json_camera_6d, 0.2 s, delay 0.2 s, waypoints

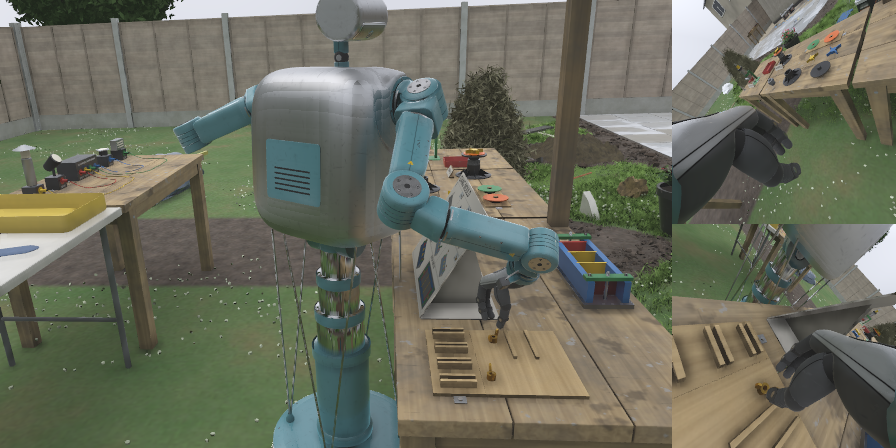R 346 207 1195, 4 94 32, -37 -29 88, 27, tips 15 26 124, 21 68 125, 4 68 125. L -182 -256 1960, 3 95 32, -63 27 -73, 24, tips 15 -27 124, 21 -66 125, 4 -66 125. Base. Camera 655, -4 -95 -32
{"right": {"position": [0.346, 0.207, 1.195], "rotation": [-0.926, 0.155, -0.343, -0.375, -0.288, 0.881], "gripper": 0.027, "thumb": [0.015, 0.026, 0.124], "index": [0.021, 0.068, 0.125], "middle": [0.004, 0.068, 0.125]}, "left": {"position": [-0.182, -0.256, 1.960], "rotation": [0.776, 0.180, -0.604, -0.629, 0.271, -0.728], "gripper": 0.024, "thumb": [0.015, -0.027, 0.124], "index": [0.021, -0.066, 0.125], "middle": [0.004, -0.066, 0.125]}, "base": [0.000, 0.000, 0.000]}

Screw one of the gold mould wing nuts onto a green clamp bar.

{"right": {"position": [0.346, 0.217, 1.198], "rotation": [-0.926, 0.154, -0.344, -0.374, -0.287, 0.882], "gripper": 0.027, "thumb": [0.015, 0.025, 0.124], "index": [0.021, 0.068, 0.125], "middle": [0.004, 0.068, 0.125]}, "left": {"position": [-0.182, -0.256, 1.960], "rotation": [0.786, 0.177, -0.593, -0.618, 0.274, -0.737], "gripper": 0.025, "thumb": [0.015, -0.027, 0.124], "index": [0.021, -0.066, 0.125], "middle": [0.004, -0.066, 0.125]}, "base": [0.000, 0.000, 0.000]}
